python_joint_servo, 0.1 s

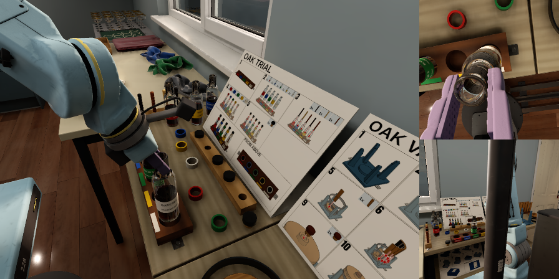R joints -13 13 -39 117 25 39 119, 508 -140 196, 43 0 -90, 1 -100 1, 25. Torso joints 405. Base. Camera 460 -444 477, 33 73 -60, 91 -41 1
arm.servo_j([-0.222, 0.228, -0.683, 2.048, 0.433, 0.674, 2.076])
arm.gripper.move(0.025)
torso.move(0.405)
base.move(0.000, 0.000, 0.000)

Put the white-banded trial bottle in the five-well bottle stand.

arm.servo_j([-0.210, 0.236, -0.672, 2.059, 0.458, 0.659, 2.057])
arm.gripper.move(0.000)
